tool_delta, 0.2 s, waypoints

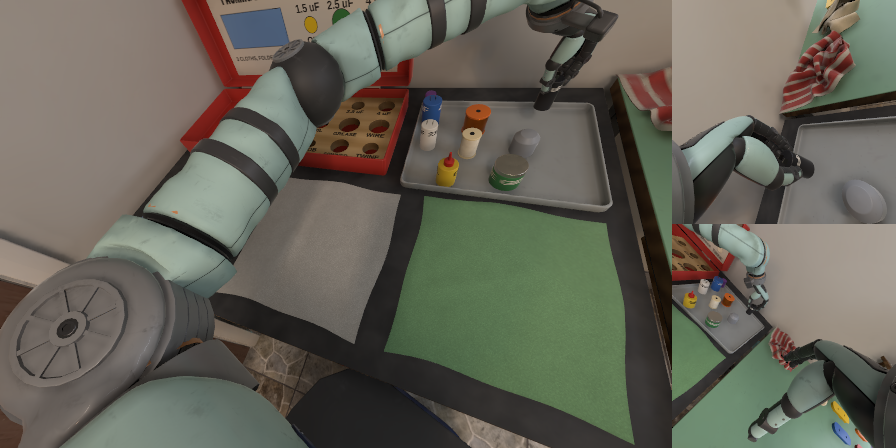R 354 111 50, 0 100 0, 34 0 94, 81, tips 13 -10 103, 18 89 104, 3 90 105. L 295 291 410, 0 100 -1, -88 0 -47, 18, tips 13 -24 104, 18 -55 105, 3 -54 105. Base. Head 38 42. Camera 384, -17 83 54, 98 20 0

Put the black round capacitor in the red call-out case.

R500500500 L490507474500500500485t501489497i500508498m500505498 E501499
